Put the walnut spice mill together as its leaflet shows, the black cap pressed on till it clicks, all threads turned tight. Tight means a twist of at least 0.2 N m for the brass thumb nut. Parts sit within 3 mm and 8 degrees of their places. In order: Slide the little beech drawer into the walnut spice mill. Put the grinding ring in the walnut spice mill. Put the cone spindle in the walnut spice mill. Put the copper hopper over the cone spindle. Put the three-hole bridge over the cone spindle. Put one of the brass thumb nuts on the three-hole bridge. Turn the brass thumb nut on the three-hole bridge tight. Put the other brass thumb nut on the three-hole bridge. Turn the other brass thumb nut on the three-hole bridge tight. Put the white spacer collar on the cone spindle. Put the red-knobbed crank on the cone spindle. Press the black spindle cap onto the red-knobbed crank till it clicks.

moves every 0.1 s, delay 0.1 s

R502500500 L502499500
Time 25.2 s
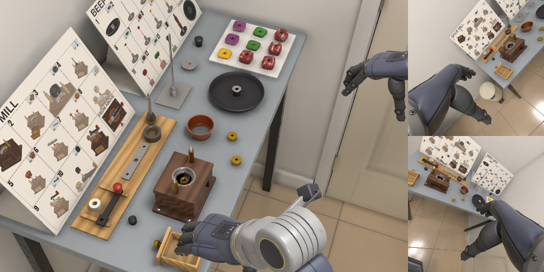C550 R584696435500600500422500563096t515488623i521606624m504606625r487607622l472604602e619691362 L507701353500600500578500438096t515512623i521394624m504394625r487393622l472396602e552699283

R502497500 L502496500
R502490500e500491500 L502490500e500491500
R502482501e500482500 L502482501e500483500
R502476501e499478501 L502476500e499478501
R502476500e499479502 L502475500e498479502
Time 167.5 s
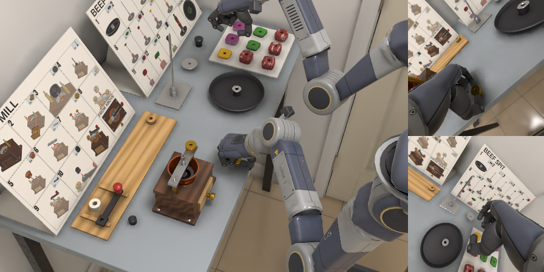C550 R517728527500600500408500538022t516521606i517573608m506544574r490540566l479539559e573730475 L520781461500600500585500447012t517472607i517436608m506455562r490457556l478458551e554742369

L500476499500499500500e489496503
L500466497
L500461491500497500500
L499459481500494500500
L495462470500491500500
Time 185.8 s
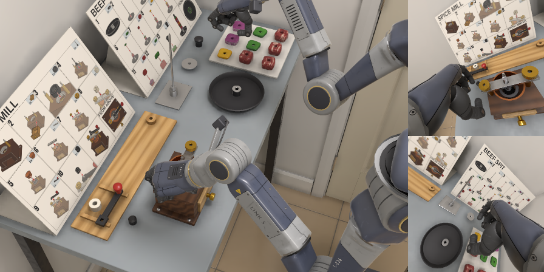C550 R517728527500600500408500538022t516521606i517573608m506544574r490540566l479539559e574730475 L482748419496598520599507487022t516479607i517427608m506457574r490460566l479461559e557743358

L501499503512487501500
L502499504512486501500
L503499504512486501500
L503499504512486501500
L504499504512486501500
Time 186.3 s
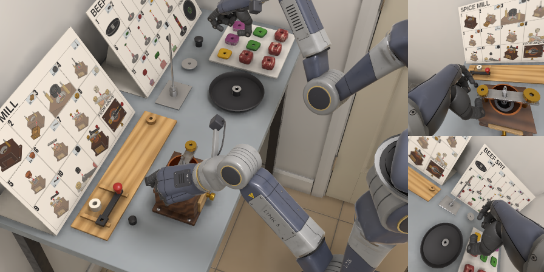C550 R517728527500600500408500538022t516521606i517573608m506544574r490540566l479539559e574730475 L482748422486591540598508516022t516479607i517427608m506457574r490460566l479461559e566745360

L504499504512486501500
L503500504512487501500
L503500504511488501500
L503499503508490500500
L502499502506493500500
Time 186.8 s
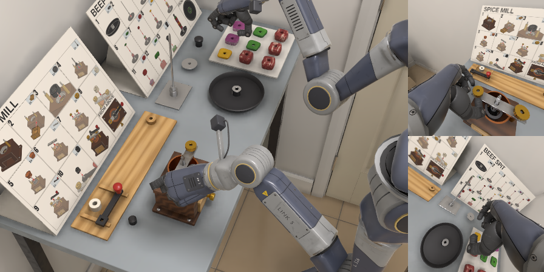C550 R517728527500600500408500538022t516521606i517573608m506544574r490540566l479539559e574730475 L483747425473579554591503542022t516479607i517427608m506457574r490460566l479461559e573746361

L501500501
hold
hold
Lt501496500i500505500
Lt501488500i501512500
Li501512500
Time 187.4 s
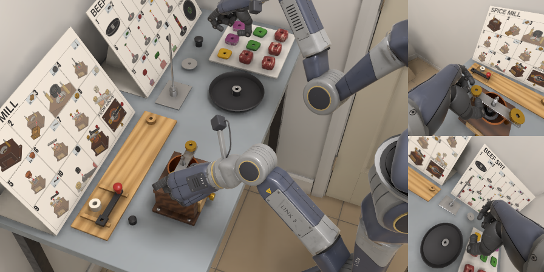C550 R517728527500600500408500538022t516521606i517573608m506544574r490540566l479539559e574730475 L483747425469576557588500547021t516478607i517428608m506457574r490460566l479461559e573746361

Lt501492499i501503499
Lt500501498i501504497
Lt500495495i502511493m500500497r500500498l500500498
Lt501488493i503518490r500500497
Lt502485493i504518490m500500497r500500497l501500497
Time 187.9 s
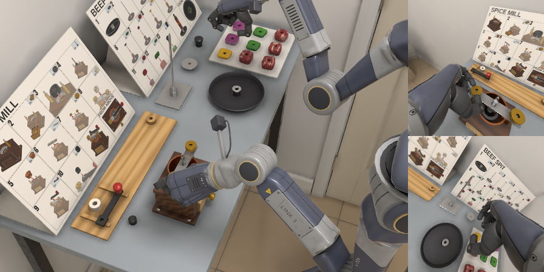C550 R517728527500600500408500538022t516521606i517573608m506544574r490540566l479539559e574730475 L483747425469577557588500547011t517472606i518435608m506457573r490460565l479461559e573746361

Lt502483493i504521490m500500497r500500497
Li503521489m500500497r500500497l501499498
Lt501482491m500500497r500500497l500500498
L502500501500500500500m500500497r500500497l500500498
hold
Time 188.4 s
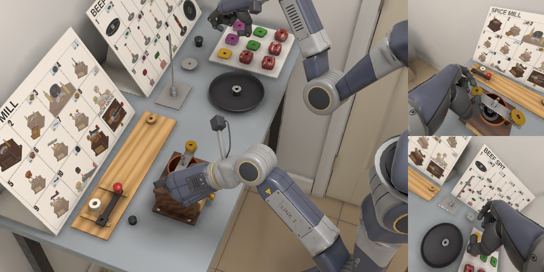C550 R517728527500600500408500538022t516521606i517573608m506544574r490540566l479539559e574730475 L482747425469576557588500547011t516472607i519436609m506457568r490460560l479460555e573746361

L502500501500501500500m500500497r500499498l500499498
L502501500500508500500
L501501500500516500500
L501501501500519500500m500499498r499499498l500499498
L501500501500520500500
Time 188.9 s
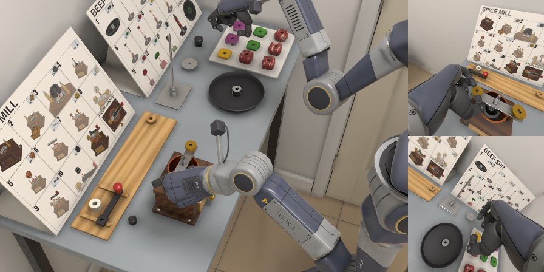C550 R517728527500600500408500538022t516521606i517573608m506544574r490540566l479539559e574730475 L482747425478576561594500533011t518473608i518436608m506456564r490459558l479459552e575746361

L502500502500520500500
L502499502500519500500t500481489i504519490m500499500r500498499
L503499503500512500500
hold
hold
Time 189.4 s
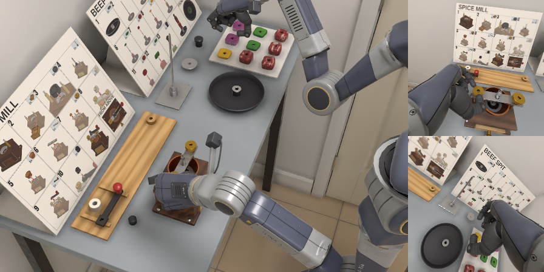C550 R516728526500600500408500538022t516521606i517573608m506544574r490540566l479539559e574730475 L482747424496576565600500507012t521473608i518437607m506455563r490457556l478459551e573746361

L503499504500510500500
L503500504500518500500e482498492
L503500504500521500500
L503499504499521500500t497481488
L503499505499521500500
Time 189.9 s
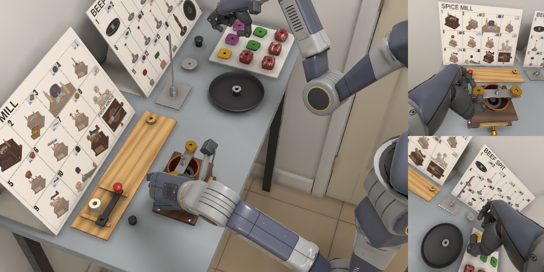C550 R516728526500600500408500538022t516521606i517573608m506544574r490540566l479539559e573731475 L482747424511576564599500483012t522473608i518437607m506455563r490457556l478459551e567745358

L504499504500520501500
L504499504500513501500
hold
hold
hold
L505500504500510500500
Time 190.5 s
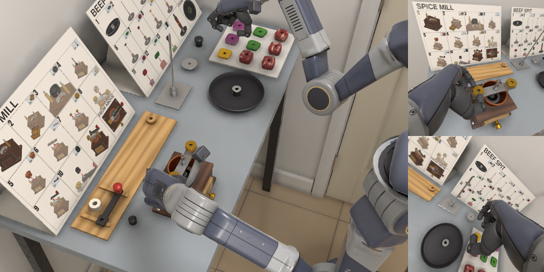C550 R516728527500600500408500538022t516521606i517573608m506544574r490540566l479539559e574731475 L482747424523577560593500463012t522473608i518437607m506455563r490457556l478459551e559743355

L505500504500517500500t495481487i504518491
L505500504500520500500
L505500504500519500500
L505500503500512501500
L506499503500506501500
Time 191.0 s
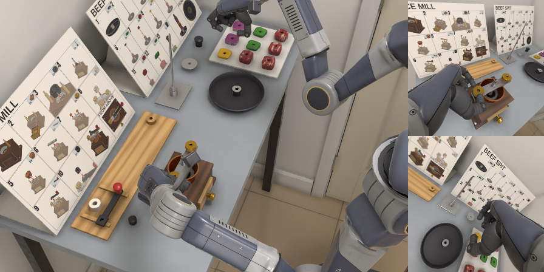C550 R516728527500600500408500538022t516521606i517573608m506544574r490540566l479539559e574731475 L482747425537576553582500442012t523473609i518437607m506455563r490457556l478459551e549740353

hold
Lt493481486i504518492
L506500503499504500500
L506500503499510500500
L506500503500517501500
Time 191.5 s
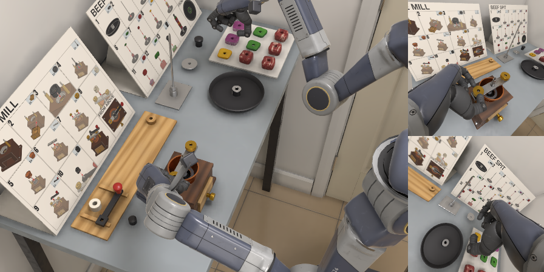C550 R516728527500600500408500538022t516521606i517573608m506544574r490540566l479539559e574731475 L482747425539576551580500439012t523473609i518437607m506455563r490457556l478459551e548739352

L506500503500520501500
L506500503500519500500
L507501504500513500500
Lt497483488i504520490
hold
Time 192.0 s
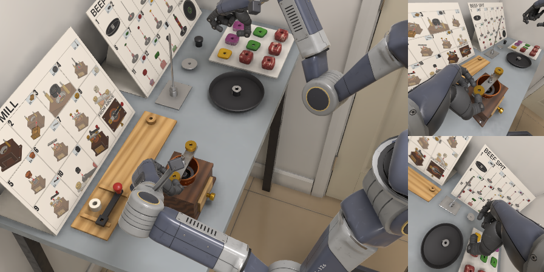C550 R516728526500600500408500538022t516521606i517573608m506544574r490540566l479539559e574731475 L482747424551576540561501421010t518471607i517436608m506455563r490457556l478459551e538733352

R503499501
L508501504499503500500
L508501504499508500500
L508500504500513500500
L508500504500511500500
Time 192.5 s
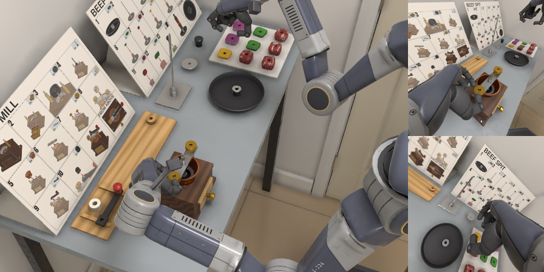C550 R516728526500600500408500538022t516521606i517573608m506544574r490540566l479539559e574731475 L482747424553577537557501418010t518470607i517436608m506455563r490457556l478459551e536732352

Lt499486491
Lt504497501i504519489
L513498499t504502505i503514492
Lt502504505i502512494
Lt500505503i502510495
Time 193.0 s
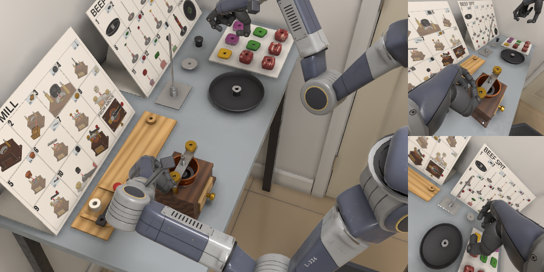C550 R516728527500600500408500538022t516521606i517573608m506544574r490540566l479539559e574731475 L481747425555577534552500415000t518455600i518442607m506455563r490457556l478459551e533730353

Lt500508504i502508496l500499500
Lt500509504i501506497
Lt500509504i501505498
Lt500508504r500500501
Lt500504503i502508497m500500501l501501501
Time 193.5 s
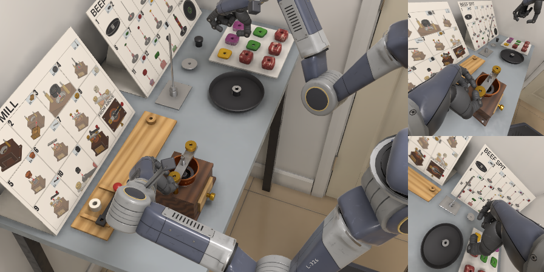C550 R516728526500600500408500538022t516521606i517573608m506544574r490540566l479539559e574731475 L481747424555577534552500415002t518463602i518438608m506455563r490457556l478458551e533730353

L503498501500500500500t500500501i502512495
Lt500498500i502513494
Lt501496499i503514493m500500499
Lt501495499i501503499
L499501499t501495499
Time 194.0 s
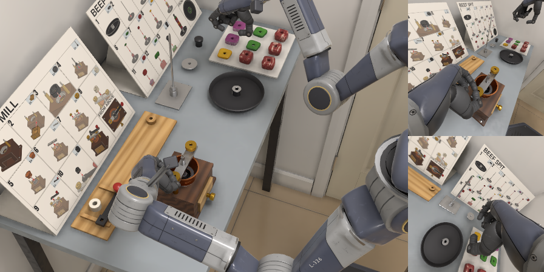C550 R517728527500600500408500538022t516521606i517573608m506544574r490540566l479539559e574731475 L482746425555577534552500415000t518463603i520450603m506455563r490457557l478459552e533730353

Lt499503503i498491504m500501505r500502504l501501504
Lt499512503i498484503m500502512r500503510l501502508
Lt497520503i497481503m500501510
Lt497520502i497481501
Lt497516501i498491500r500500501l500500501
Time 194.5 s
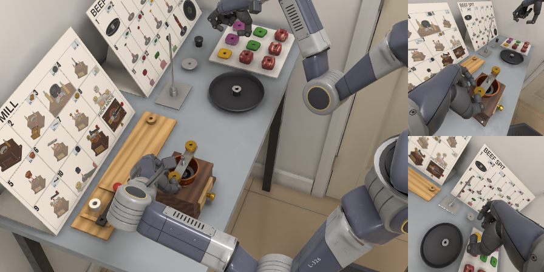C550 R517728527500600500408500538022t516521606i517573608m506544574r490540566l479539559e573730475 L481746425555577534552500415016t518475606i517431608m506457574r490460566l479461559e532730353

Lt499503500i499498500
Lt500497500i500502500
hold
hold
hold
L501490500
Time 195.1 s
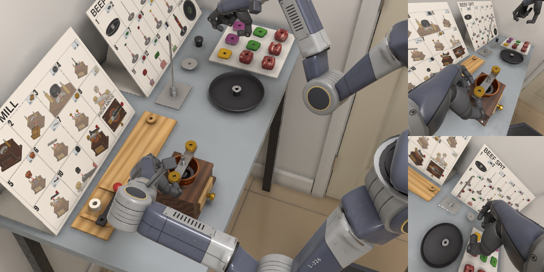C550 R517728527500600500408500538022t516521606i517573608m506544574r490540566l479539559e573730475 L482746425555577534552500415024t516480607i516427608m506456574r490460566l479461559e533730353

L501480500
L501476500
L502477500
L502486500
hold
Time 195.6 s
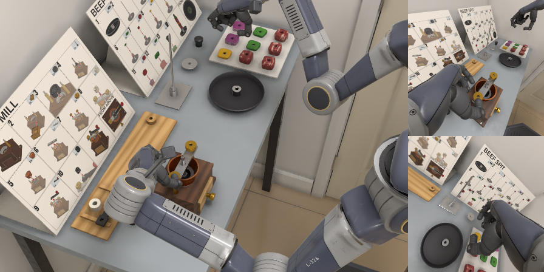C550 R517728527500600500408500538022t516521606i517573608m506544574r490540566l479539559e573730475 L482737425554577534552500415023t516480607i516427608m506456574r490460566l479461559e530728353

hold
hold
Lt501500501i500499502m500500501
Lt502504508i500493510m499499512
Lt502515516i503480517m499487534
Lt500526515i503473513m499457547
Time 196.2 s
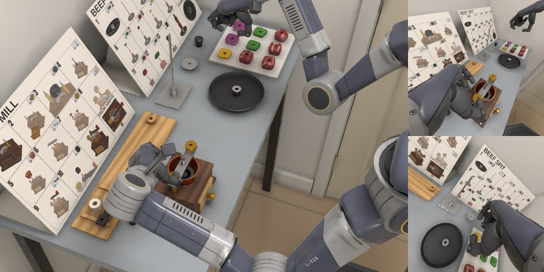C550 R517728527500600500408500538022t516521606i517573608m506544574r490540566l479539559e573730475 L482736425555577534552500415029t518482612i516421616m506456582r490460566l479461559e530728353

Lt500526507i505478504m501443535
Lt498517500i503491499m501459514
Lt498507499i504497499m501477501
Lt498503500i503497499m501490500
hold
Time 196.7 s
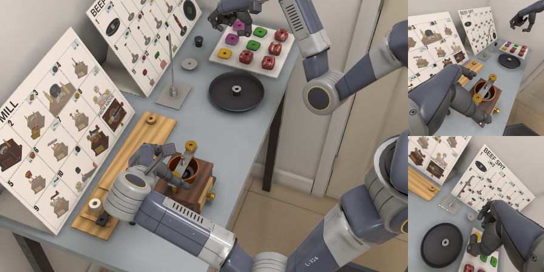C550 R517728527500600500408500538022t516521606i517573608m506544574r490540566l479539559e573730475 L482736425555577534552500415096t516512623i522398625m506398625r490460566l479461559e530728353

Lm500498500
hold
L499499500499498501500t500490502i500507500m500508500
L495498500498496501500t500486502i500511500m500512500
L491498500496492502500t500486501i500510500m500512500
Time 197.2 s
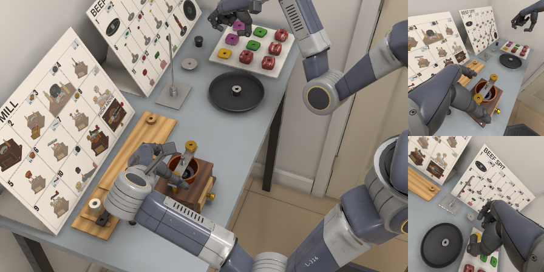C550 R517728527500600500408500538022t516521606i517573608m506544574r490540566l479539559e573730475 L481736425553577534554500416092t515508624i523402626m506399625r490460566l479461559e530728353

L487500500493488503500i500510500m500512500
L484502500492486503500i500511500m500512500
L482503500492485503500i500511500m500512500
L482504501492484503500t499498498i500510500m500512500
L482505501491484504500t499492500i500504500m500505500
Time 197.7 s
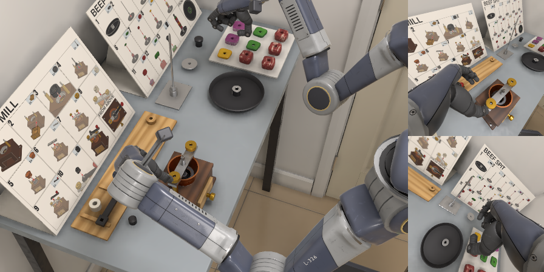C550 R517728527500600500408500538022t516521606i517573608m506544574r490540566l479539559e573730475 L471737425541584535573492432062t515496625i523419626m506419626r490460566l479461559e529727352

L482506501491485504500t500489500i500505500m500505500
L482506501492485503500t500489500m500503500
L482507501492484503500t500499500e494495502
L483509501491484504500t501488498i500508498m500508498r500500498l500500499
L482510500491484504500t500499500i500501500m500501500r500499500l500501500
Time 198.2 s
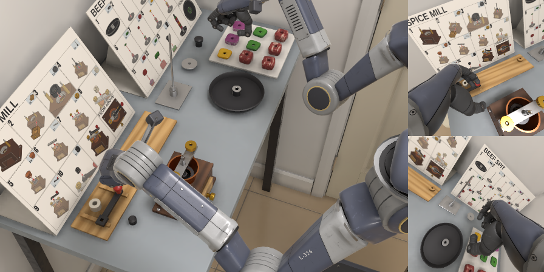C550 R517728527500600500408500538022t516521606i517573608m506544574r490540566l479539559e573731475 L460742426526592530590488459044t515485625i523426626m506426625r490460566l479461559e526725354

L482510501491484504500t501488498i500505499m500505499r500500499l500500499
L482510502491485504500t500501501i500497501m500497501r500500501l500500501
L482511502492485503500i500497500
L482511501492484503500t499504501
L482511501491484504500
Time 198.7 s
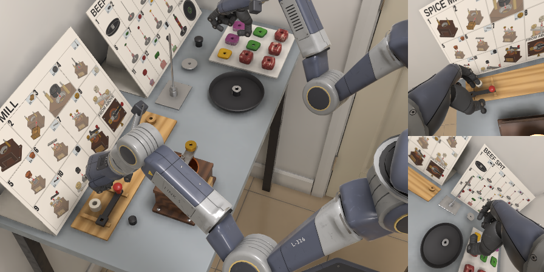C550 R517728527500600500408500538022t516521606i517573608m506544574r490540566l479539559e573731475 L448748426513597520599489490037t515479625i523427625m506427625r490460566l479461560e522722359

L482511501491485504500m500499500
L482512501492485504500
L482514502492485503500
L483516502492485503500
L486516501493488503500
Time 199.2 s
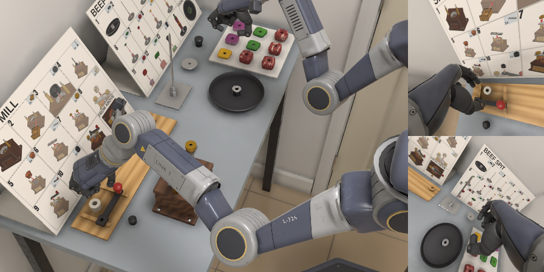C550 R517728527500600500408500538022t516521606i517573608m506544574r490540566l479539559e573731475 L437756426503600506598496520039t515480625i523426625m506426625r490460566l479461560e518716370

L491516500495492502500
L496512500498496502500
L500505499499498501500
hold
hold
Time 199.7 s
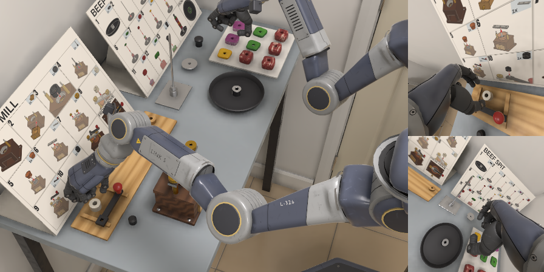C550 R517728527500600500408500538022t516521606i517573608m506544574r490540566l479539559e573731475 L433763426500600500595500532039t515480625i523426625m506426625r490460566l479461560e516711379

L501499500
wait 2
L502508500
L502516500501501500500
L502519499
L501519499
